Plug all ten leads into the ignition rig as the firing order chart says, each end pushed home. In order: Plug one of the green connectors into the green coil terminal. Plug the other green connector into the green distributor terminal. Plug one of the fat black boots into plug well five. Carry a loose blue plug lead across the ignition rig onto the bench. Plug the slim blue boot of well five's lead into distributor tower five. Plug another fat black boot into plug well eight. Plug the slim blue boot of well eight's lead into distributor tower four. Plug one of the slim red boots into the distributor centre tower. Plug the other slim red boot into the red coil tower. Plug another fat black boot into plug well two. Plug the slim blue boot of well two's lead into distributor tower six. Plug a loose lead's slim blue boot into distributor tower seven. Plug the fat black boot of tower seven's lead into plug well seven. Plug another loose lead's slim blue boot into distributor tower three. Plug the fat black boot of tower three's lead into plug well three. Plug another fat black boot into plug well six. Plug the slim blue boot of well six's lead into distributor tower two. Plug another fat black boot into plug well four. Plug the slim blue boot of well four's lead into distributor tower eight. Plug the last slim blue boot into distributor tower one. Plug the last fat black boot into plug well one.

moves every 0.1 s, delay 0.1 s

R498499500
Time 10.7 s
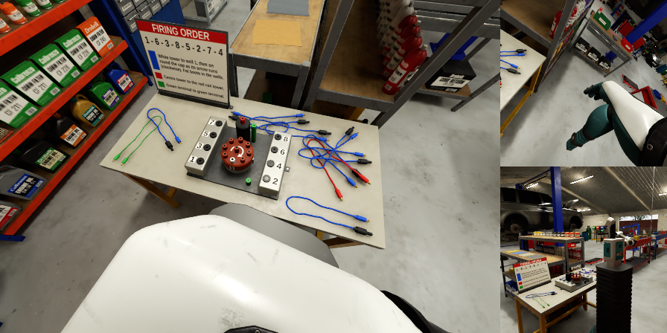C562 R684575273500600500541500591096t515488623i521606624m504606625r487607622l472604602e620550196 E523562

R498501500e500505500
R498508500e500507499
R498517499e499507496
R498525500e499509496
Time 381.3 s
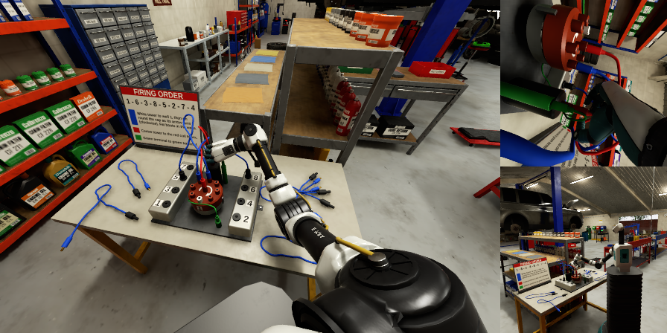C543 R463617393432547556435496424019t517522607i517569608m506543575r490541565l478539559e538611314 E470542

R526471478t500502500m500500499l501500501
R525470478t500503500
R524470479t500503500
R523469480
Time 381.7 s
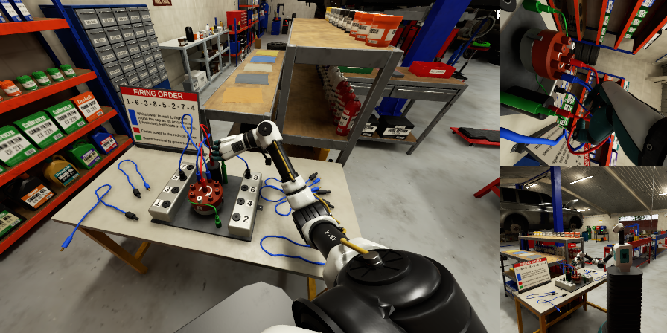C543 R473605385432547556435496424017t517524607i517569608m506543574r490541566l479539560e552611312 E470542

R524469480
R523471480
R519476483
R512483487
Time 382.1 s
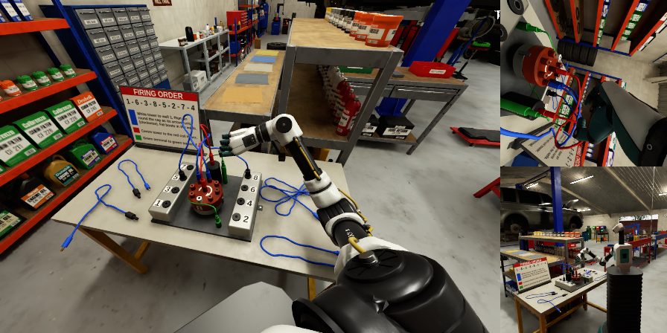C543 R483594377432548556435496424016t517525606i517569608m506543574r490541566l479539560e569604311 E470542

R506490493
hold
hold
hold
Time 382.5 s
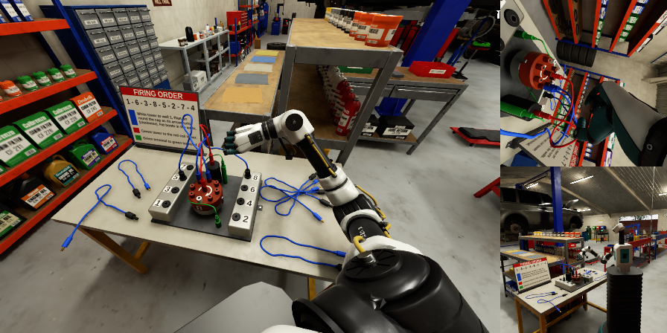C543 R485591375432547556435496424016t517525606i517569608m506543574r490541566l479539560e573602311 E470542

hold
hold
R503494501500503500500t499497500i499503499
R508492503500508499500
R514496506500513499500
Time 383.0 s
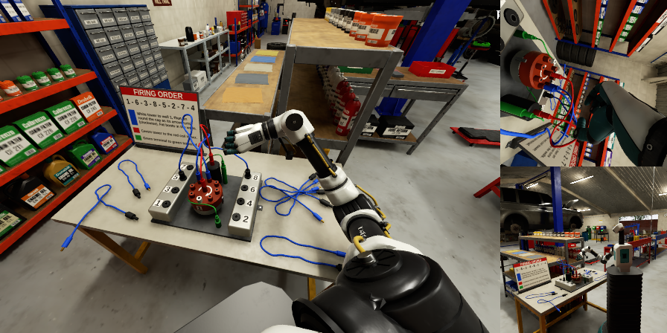C543 R486590376433548557433496426018t517524606i517570608m506543574r490541566l479539560e576601311 E470542

R518503508500517499500t500499500i500501500
R521506511499519499500
R522506512499519499500
R523506512499520499500
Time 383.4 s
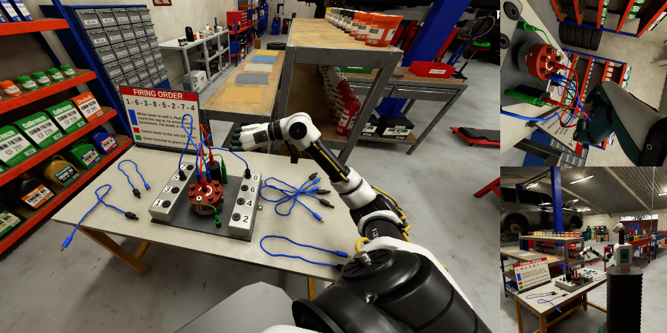C543 R495592381449549571418496444020t516522606i517572607m506543574r490541566l479539560e586596306 E470542

R523507511500520499500
R524507511500519499500
R524507511500518499500
R519505510500515500500
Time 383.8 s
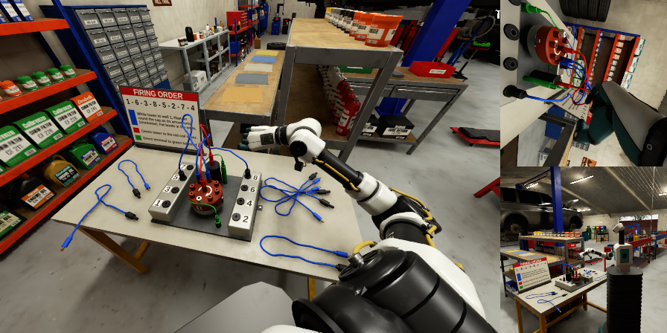C543 R506595386471551581405497468020t516522606i517572607m506543574r490541566l479539560e595590300 E470542

R513503507500511500500
R507501504
hold
R499499500
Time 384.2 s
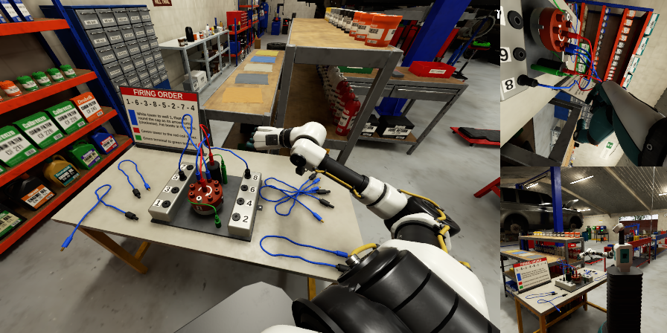C543 R512596389481551584402497480020t516522606i517572607m506543574r490541566l479539560e597589299 E470542

hold
hold
hold
hold
R498500500
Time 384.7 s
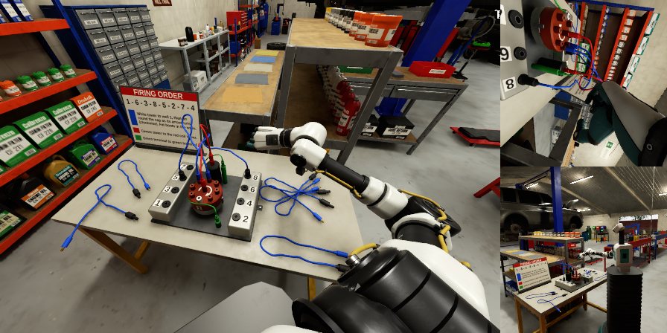C543 R512597389482551584402497480020t516522606i517572607m506543574r490541566l479539560e597589299 E470542

R498500501
hold
hold
hold
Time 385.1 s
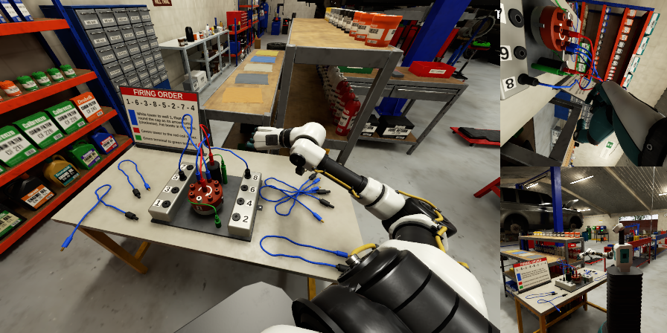C543 R512597389481551584402497480020t516522606i517572607m506543574r490541566l479539560e596591299 E470542

Rt500499501i499501502
Rt501495509i498508511
Rt503483517i498521517
Rt499472516i499527514
Rt500473508i501521506
Rt497482500i501513499
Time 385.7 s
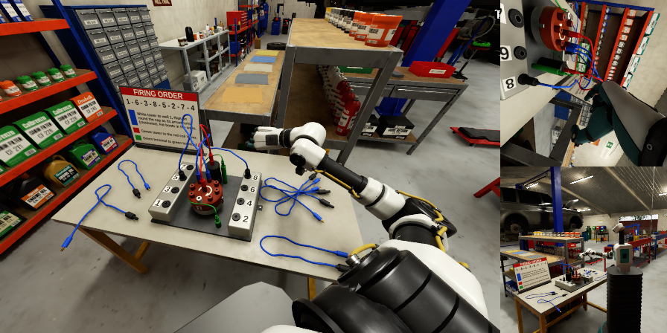C543 R512597389481551584402497480055t517500625i514598625m506543574r490541566l479539560e596591299 E470542

Rt498492498
Ri500503499
hold
hold
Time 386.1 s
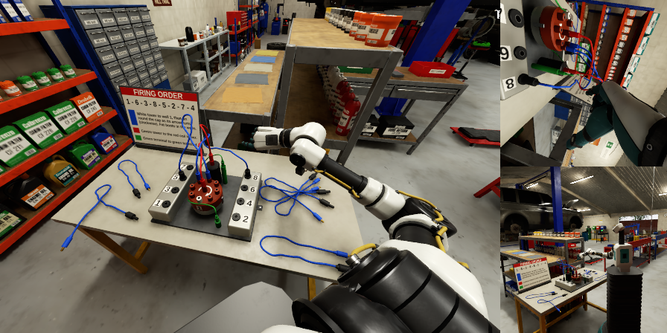C543 R512597389481551584402497480071t515488623i515606624m506543574r490541566l479539560e596591299 E470542

B498502500
B493507499
B485515499
B477522499
B469529498
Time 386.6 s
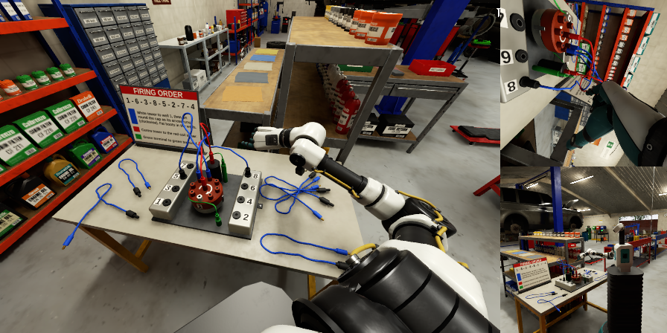C544 R511597388481551584402497480071t515488623i515606624m506543574r490541566l479539560e595590294 E470542

B464534497
R499498497 B460538497
B458540497
B457541497
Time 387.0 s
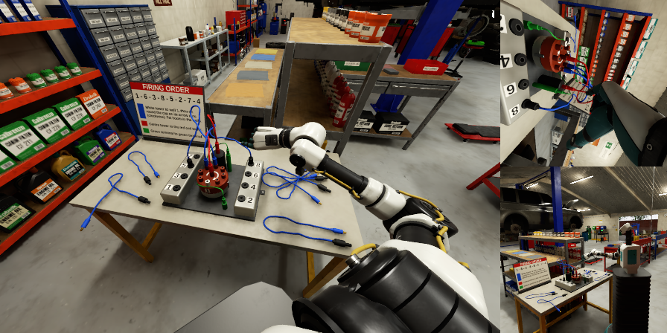C543 R511597389481551584402497480071t515488623i515606624m506543574r490541566l479539560e595591295 E470542

B458540497
B462537498
B466533498
B471527498
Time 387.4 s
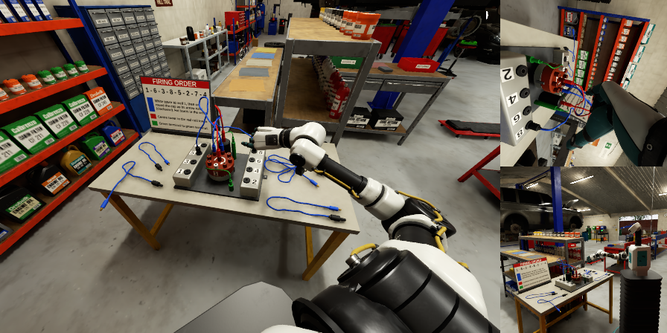C543 R511596389481551584402497480071t515488623i515606624m506543574r490541566l479539560e596591297 E470542

B478520498
B486513499
hold
hold
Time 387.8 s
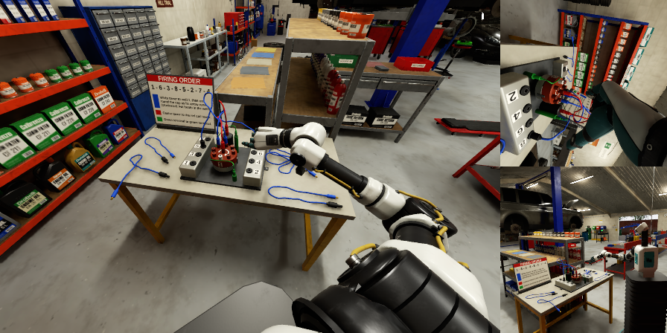C543 R512597390482551584402497480071t515488623i515606624m506543574r490541566l479539560e596591300 E470542

hold
hold
hold
hold
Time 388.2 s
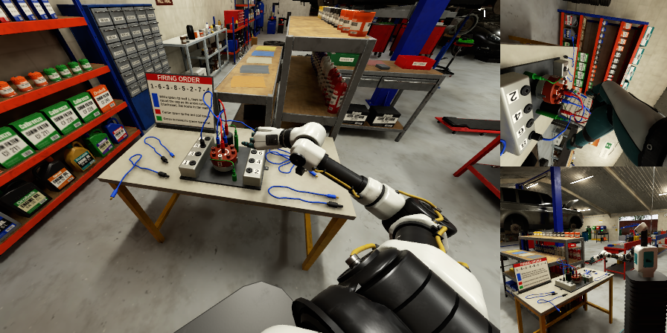C543 R511597389481551584402497480071t515488623i515606624m506543574r490541566l479539560e596591298 E470542

hold
hold
hold
hold
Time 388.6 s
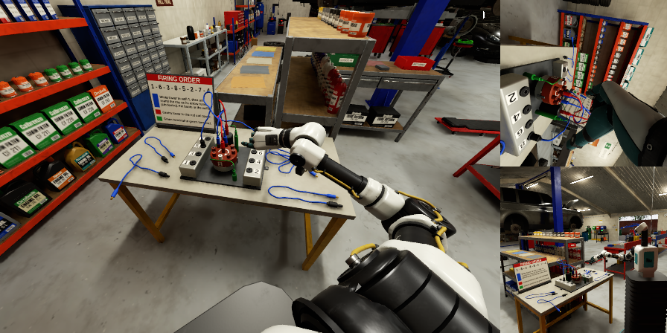C543 R511597389481551584402497480071t515488623i515606624m506543574r490541566l479539560e596591299 E470542

hold
R503496499499504499500t500517502i500489502
R507494500498509499500
R512497500497514499500i500487501
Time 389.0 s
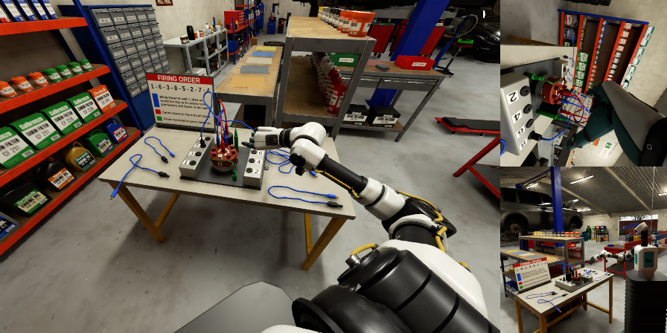C543 R513596389485552584401497484060t515496625i515599625m506543574r490541566l479539560e597590298 E470542

R515501499497517499500t500509500i500489500
R517504497498518500500t500509499i500490499
R517504496499519501500t500511500i500489500
R517504495500520501500t500510500i500489500
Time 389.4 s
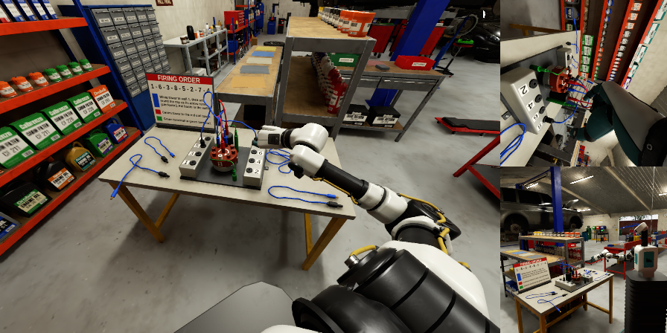C543 R520598389505555583400497507039t515510625i515585625m506543574r490541566l479539560e598591296 E470542

R517503494500520501500t500510500i500488500
R518504493500520502500t501508499i501490499m500500499r500500499l500500499
R519504492500520502500t500501500i500496500m501500500r500499500l500499500
R521506491499520501500t500502499i500496499
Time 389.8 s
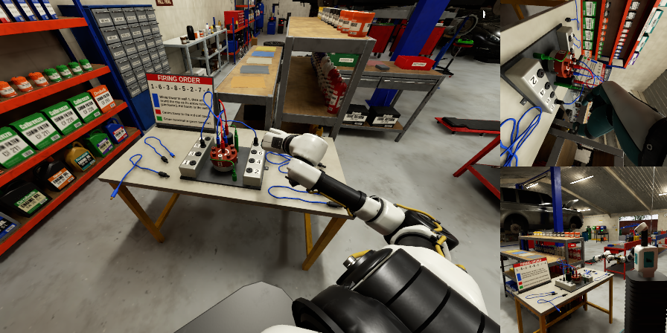C543 R529600386526556579406495534021t515522624i516572625m506543574r490541566l479539559e596598292 E470542

R521507491499519500500t501518495i502481495m500500498r500500498l500500499
R522509491498519500500t500501500i499500500m500500501r500501500l500501500
R523511490498520500500t501509499i501493499m500500499r500500499l500501499
R523512490498520500500t499491503i498511503m500500502r500500501l500500501
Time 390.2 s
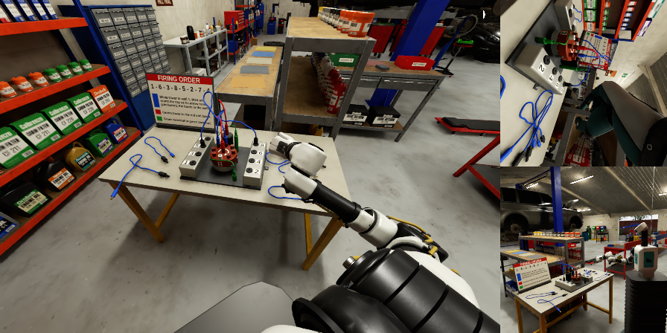C543 R539603382545558568419495558009t516529623i516564624m506543573r490541565l478539559e592606288 E470542

R523514490498520500500t499494501
R523517490498519500500
R523519490499519500500
R523521491499520501500t500499500
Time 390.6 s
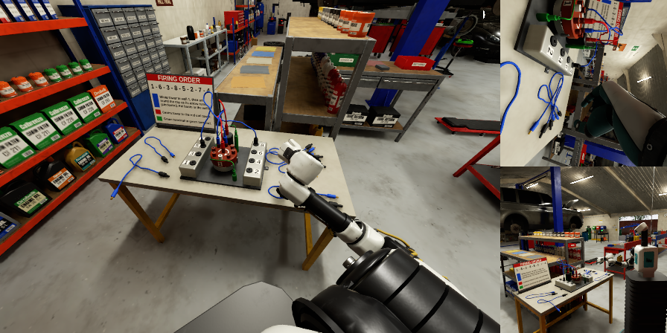C543 R550610377561560552438496578019t515522624i515571626m506543575r490540566l478539560e585614283 E470542

R523522491499520500500
R523524490499520500500
R522525490499519499500
R522525491499519499500
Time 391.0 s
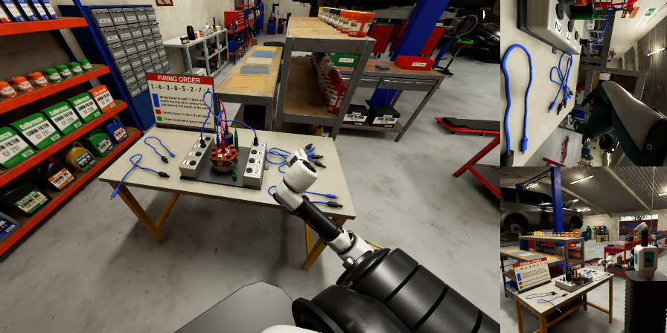C543 R560620372572561532462496592020t515522624i515571626m506543575r490540566l478539560e580620278 E470542

R521525491499519499500
R522524491499520500500
R522523491499520500500
R522522491498520500500
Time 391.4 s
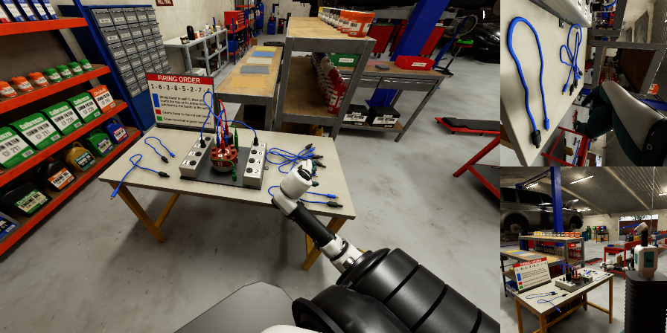C543 R570631368578562511488498599020t515522624i515571626m506543575r490540566l478539560e576623276 E470542

R522524491498519500500
R524526491499519500500
R524529491499518500500
R519526492500513500500
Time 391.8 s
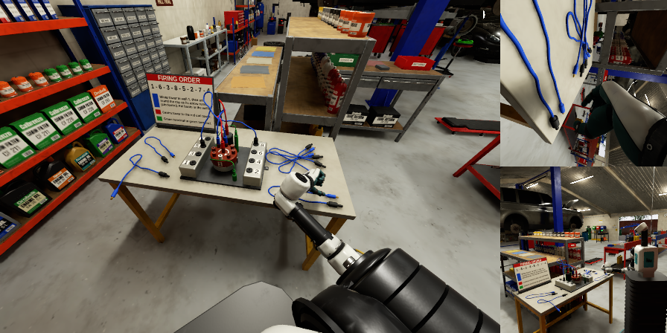C543 R579642363578562488516500599020t515522624i515571626m506543575r490540566l478539560e574624276 E470542

R512521494500508500500
R506512497
hold
hold
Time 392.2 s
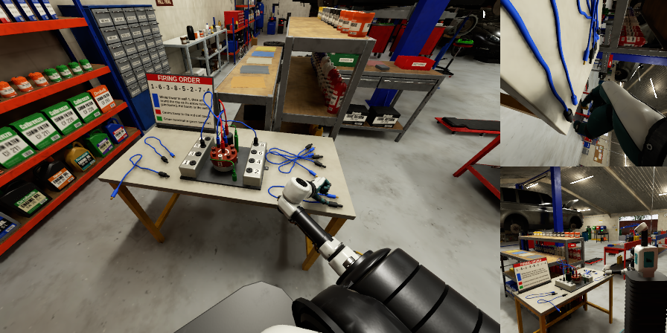C543 R584649361576562480526500597020t515522624i515571626m506543575r490540566l478539560e574624275 E470542

hold
R504508496
R510518493
R515524493
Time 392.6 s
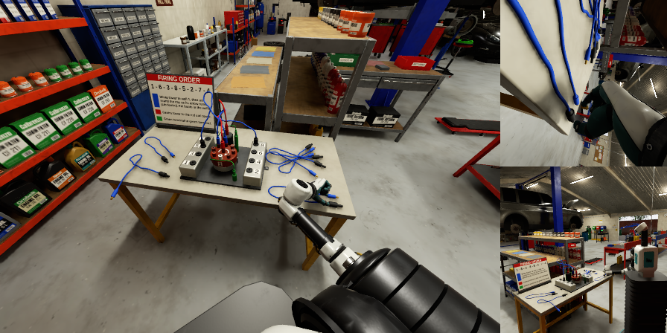C543 R586653360576562480525500597020t515522624i515571626m506543575r490540566l478539560e576624273 E470542

R516520495
R511512497
R503504498
hold
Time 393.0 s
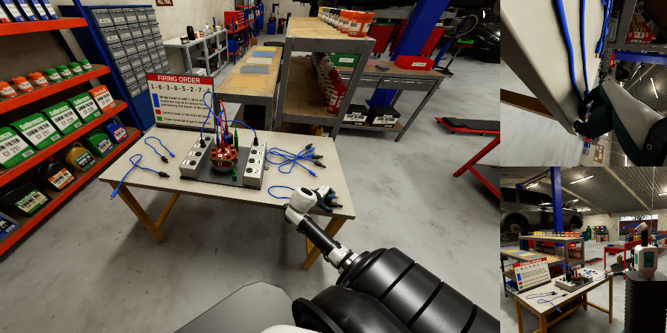C543 R591659359576562480525500597020t514522624i515571626m506543575r490540566l478539560e578623271 E470542

Rt500505500i500494500
hold
Ri500493500
Rt501504500i501493500
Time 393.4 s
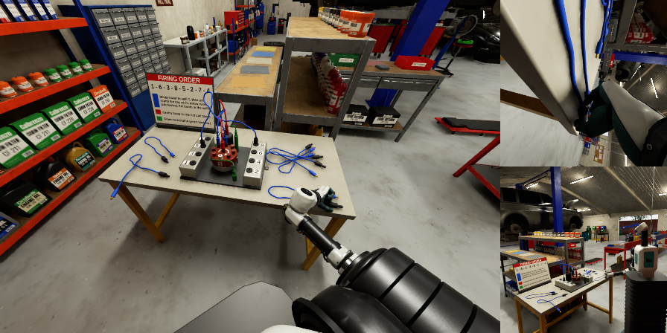C543 R590659358576562480525500597013t514526624i515567626m506543575r490540566l478539560e578623271 E470542

Rt501504500i501493499
Rt501504500i501492499
Rt500502500i500496499
Rt502516495i503483494m500500498r500500499l501500499
